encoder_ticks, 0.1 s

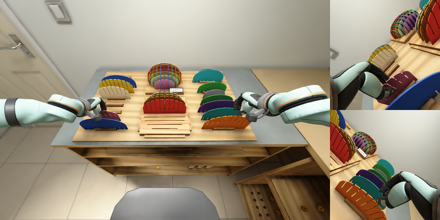R joints 73 100 -70 143 68 -70 98, 420 -278 1011, 12 0 -99, 99 0 12, 10, tips 12 27 105, 18 50 105, 3 49 105. L joints 81 88 -92 130 50 -61 104, 470 282 937, 12 0 -99, -99 -1 -12, 16, tips 12 -25 104, 17 -53 106, 3 -53 106. Torso joints 250. Base. Head 0 45. Camera 134 0 1370, 62 0 -78, 0 -100 0
2881,3181,1250,3676,2823,1255,3167,10,12,27,105,18,50,105,3,49,105,2964,3049,999,3530,2616,1351,3236,16,12,-25,104,17,-53,106,3,-53,106,250,0,0,2048,2048,2554

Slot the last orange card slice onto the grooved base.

2880,3181,1250,3675,2823,1255,3167,10,12,27,104,18,50,105,3,49,105,2965,3049,999,3530,2617,1351,3236,11,13,-30,104,17,-49,105,3,-49,104,250,0,0,2048,2048,2554
